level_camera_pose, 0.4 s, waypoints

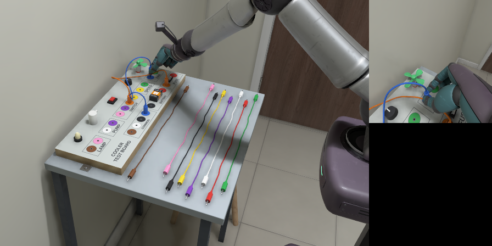R -63 653 1133, -59 81 3, 7 1 100, 1, tips 15 35 125, 16 56 126, 7 45 64, -10 43 57, -22 42 52. Base. Camera 1534, 4 61 79, 100 -7 0
R484663533441581503507501600001t500500500i500500500m500500500r500500500l500500500 B500500500

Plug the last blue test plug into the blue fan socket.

R484666533442581503507501600000t501512496i502489496m500500499l500500499
